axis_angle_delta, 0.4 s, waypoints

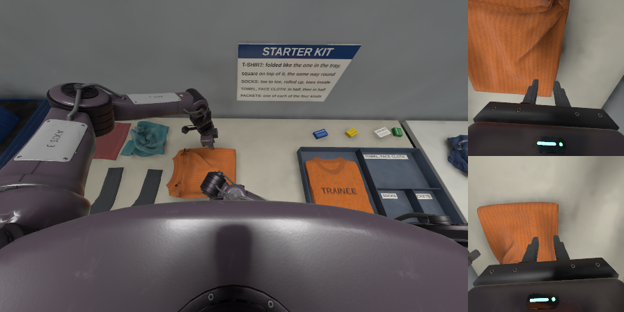R 299 65 122, 20 0 -98, -98 0 -20, 30. L 526 110 122, 0 -10 -100, 100 1 0, 30. Base. Head 0 63. Camera 119 2 800, 45 0 -89, 0 -100 0

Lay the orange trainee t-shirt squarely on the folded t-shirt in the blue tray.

right position: 0.4 -1.6 0.8; rotation: 0.24 0.03 -0.97 23.3; gripper: 3.4
left position: 0.1 -3.0 0.8; rotation: 0.16 -0.03 -0.99 25.6; gripper: 3.3
base: 0.0 0.0 0.0
head: 0.1 0.0
